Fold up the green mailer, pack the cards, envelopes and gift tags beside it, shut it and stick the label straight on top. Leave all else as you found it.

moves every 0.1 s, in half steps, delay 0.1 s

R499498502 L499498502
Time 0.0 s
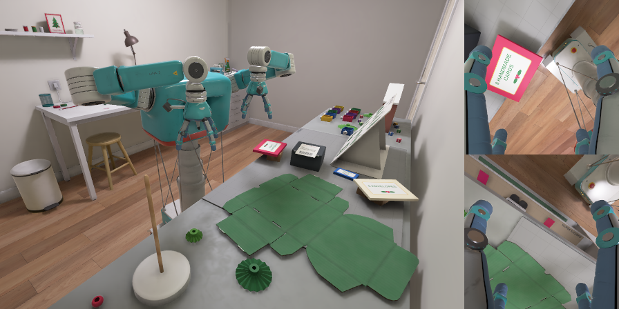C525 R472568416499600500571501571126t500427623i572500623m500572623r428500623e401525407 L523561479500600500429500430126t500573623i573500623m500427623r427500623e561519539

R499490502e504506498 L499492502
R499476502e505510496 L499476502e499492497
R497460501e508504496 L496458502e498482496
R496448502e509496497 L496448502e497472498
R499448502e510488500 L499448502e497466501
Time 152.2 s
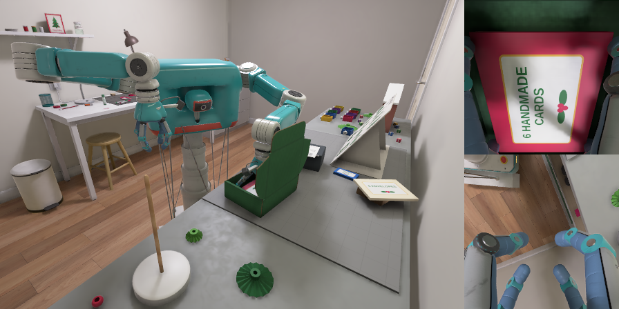C525 R442565402500600500472500404043t500472623i528500623m500529623r472500623e369511410 L524610411500600500400500499126t500585616i585500616m500415615r415500615e558550475

Lt501491504i483498507m501516507r513498506
Lt501491504i483498507m501516507r513498506
Lt501491504i483498507m501516507r513498506
Lt501491504i483498507m501516507r513498506
Lt501491505i483498508m501516507r513498506
Lt501491505i483498508m501516507r513498506
Lt501491505i483498508m501516507r513498506
Lt501491504i483498508m501516507r513498506
Lt501491504i483498508m501516507r513498506
Lt501493503i487498506m501512506r509499505
L499494502t500498501i496500502m500504502r503500502
Lt500501499i501500499m500499499r499500499
Lt500502498i502500498m500498498r498500498
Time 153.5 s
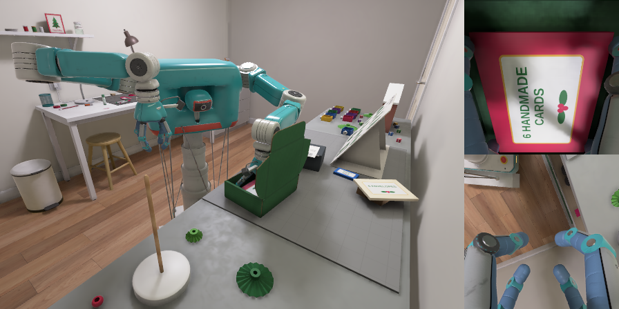C525 R442565402500600500472500404043t500472623i528500623m500529623r472500623e369511410 L524610411500600500400500499126t500585615i586500614m500414614r414500615e558550475

Lt500503498i503500498m500497498r497500498
Lt500504497i504500497m500496497r496500497
Lt500506495i506500496m500493496r494500496
L499492502t500504497i503500498m500497498r497500498
L499488502m500498499r497500498
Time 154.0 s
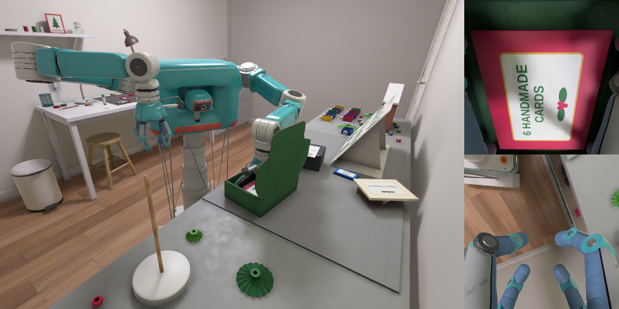C525 R442565402500600500472500404043t500472623i528500623m500529623r472500623e369511410 L524609411500600500400500499126t500591610i592500611m500408610r409500611e558550475

L498478503
L498470503
L499478502
hold
hold
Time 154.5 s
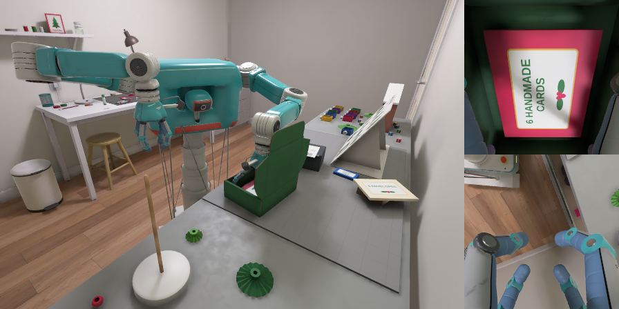C525 R442565402500600500472500404043t500472623i528500623m500529623r472500623e369511410 L524605411500600500400500499126t500592610i592500611m500408611r408500611e558548475

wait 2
L499452502
L498410503
L493410517
L491438536
L504456565
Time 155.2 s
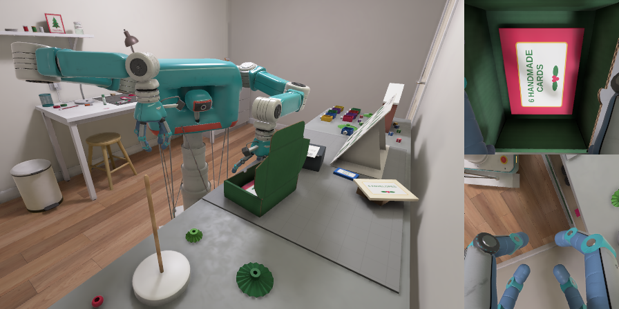C525 R441565402500600500472500404043t500472623i528500623m500529623r472500623e369511410 L523591413500600499400500499126t500592610i592500611m500408611r408500610e562540475

L522462586e563496548
L534472598502500501500e569502561
L540480599e568502569
L542484600
L543484598
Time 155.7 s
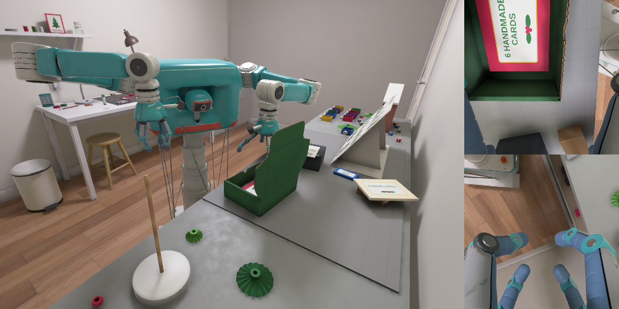C525 R442565402500600500472500404043t500472623i528500623m500529623r472500623e369511410 L530583437500600499400500499126t500592610i592500611m500408611r408500610e580539492

L543484598
L543484598
L543484598
L543484601
L544484599
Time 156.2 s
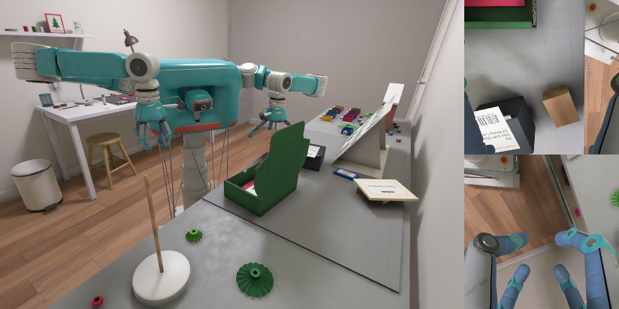C525 R442565402500600500472500404043t500472623i528500623m500529623r472500623e369511410 L542580463500600500400500499126t500592610i592500611m500408611r408500610e593535517

L542484596
L534486582
L526488563
L515492534
L505496512
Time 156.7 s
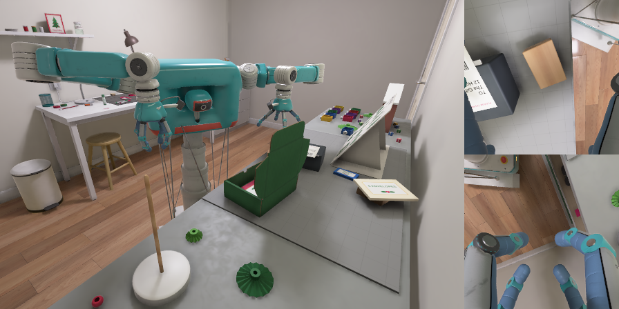C525 R442565402500600500472500404043t500472623i528500623m500529623r472500623e369511410 L551576484500600500400500499126t500592610i592500611m500408611r408500610e596525541

hold
hold
hold
hold
B499500495
B494500481
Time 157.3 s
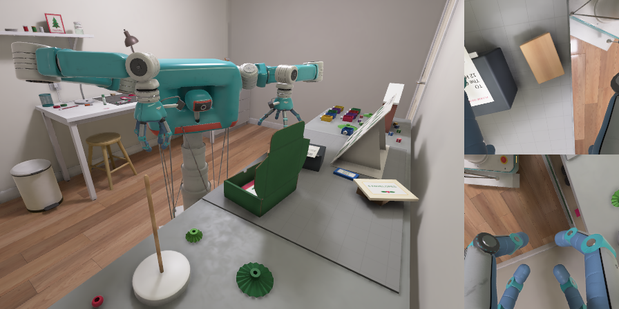C525 R442565402500600500472500404043t500472623i528500623m500529623r472500623e369511410 L551577485500600500400500499126t500592610i592500611m500408611r408500610e596525541

L499496502 B489500462
R494494506 B486499450
B485498445
L500500496 B486497446
B490495456
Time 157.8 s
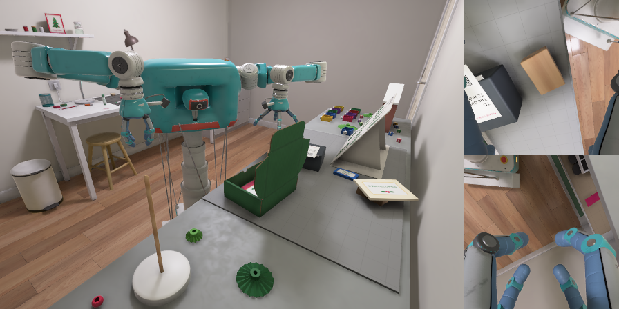C525 R424565411500600500459500409043t500472623i528500623m500529623r472500623e352511431 L544576478500600500401500513126t500592610i592500611m500408611r408500610e597526525

L500498500 B495493473
B499492480
L502498501 B502492476
B505491464
B508490455
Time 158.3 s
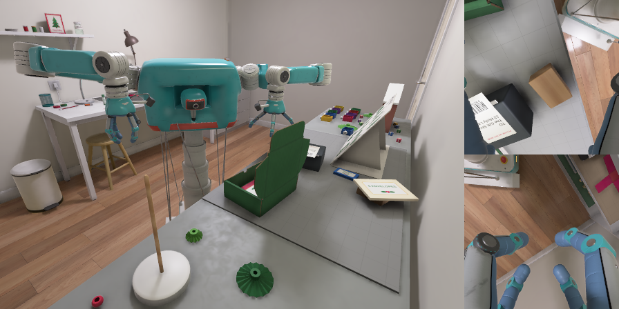C525 R412565416500600500450500414043t500472623i528500623m500529623r472500623e342511443 L539576469500600500403500523126t500592610i592500611m500408611r408500610e596525509

B510488448
L498500498 B511488444
B512485445
B511483449
B510481453
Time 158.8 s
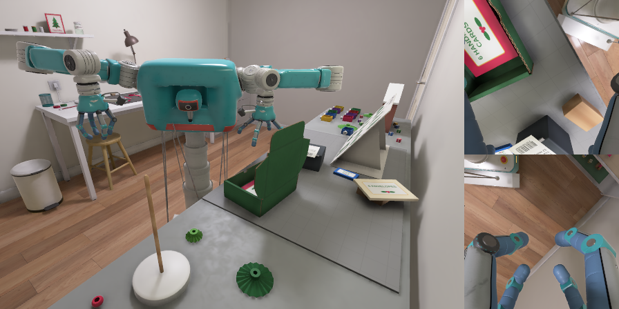C525 R387565423500600500429500429043t500472623i528500623m500529623r472500623e326511467 L523577442500600500412500547126t500592610i592500611m500408611r408500610e588526464

B509479462
B507477474
B504475487
B501474499
R503496504500500500500 L503496506
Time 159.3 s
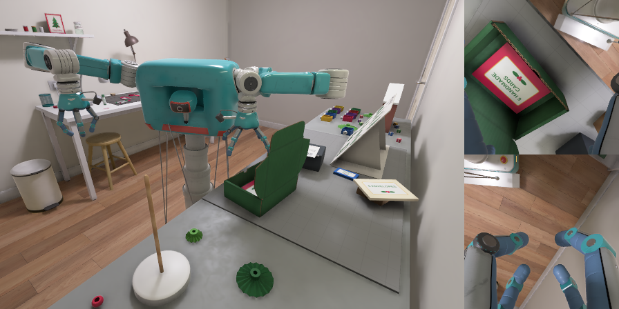C525 R373566428500600500419500441043t500472623i528500623m500529623r472500623e320511479 L510577425500600500420500561126t500592610i592500611m500408611r408500610e580526443

hold
hold
L500496502
hold
hold
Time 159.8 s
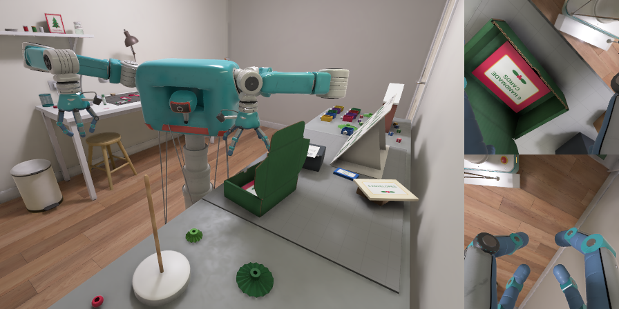C525 R374565428500600500420500440043t500472623i528500623m500529623r472500623e321511477 L511576427500600500420500560126t500592610i592500611m500408611r408500610e581525444

hold
B500500500 E507500
E530500
E563500
R499496506 L498498502 E597500
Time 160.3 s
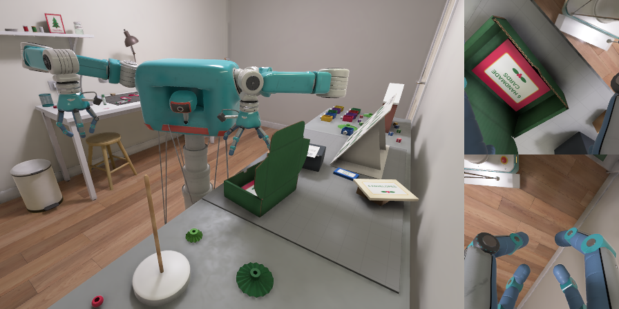C525 R374566426500600500420500440043t500472623i528500623m500529623r472500623e321511476 L511577426500600500419500559126t500592610i592500611m500408611r408500610e581525444

R498494510 L498496504 E621500
L498498500500502500500 E632500
L500498500 E628500
R500498500 L501496503500500500500 E609500
L502496505 E576500
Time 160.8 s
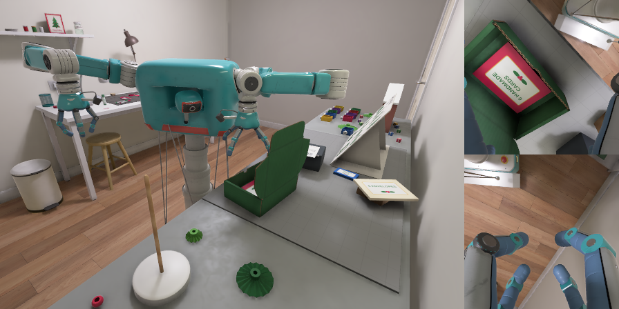C525 R373565428500600500420500440043t500472623i528500623m500529623r472500623e321511478 L511576426500600500420500560126t500592610i592500611m500408611r408500610e581526444

R503498500 L502498504
hold
L501498501
hold
hold
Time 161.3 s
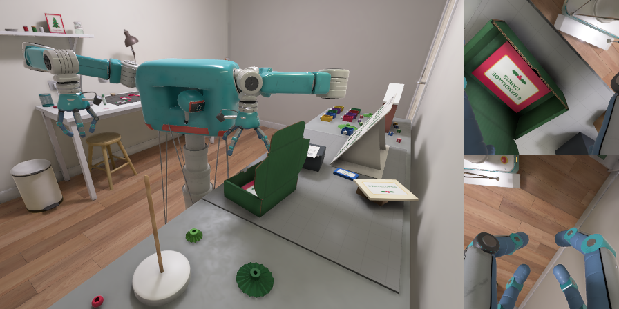C525 R374566428500600500420500440043t500472623i528500623m500529623r472500623e321511477 L511576427500600500420500560126t500592610i592500611m500408611r408500610e581525444

hold
hold
L530502512503514503500t500491507i491500506m500508506r509500506
L560508525507528504500t500487509i488500508m500512508r512500508
L583512536511522508500t500487509r512500508
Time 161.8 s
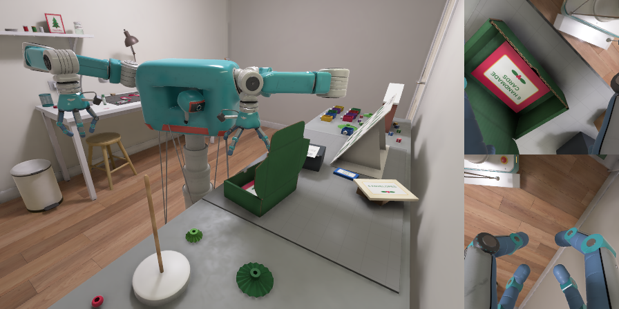C525 R373566427500600500420500440043t500472623i528500623m500529623r472500623e321511477 L515577428499600502424498565126t500588613i589500613m500411613r411500613e586521452

L593516543516508510500t500494504i489500507r511500507
L600516550516502510500t500496502i496500503m500505503r504500503
L600514555514500511500t500497502i496500503m500505503r504500503
L600512561509500511500i497500502r503500502e468398608
L600512561503500511500m500503502
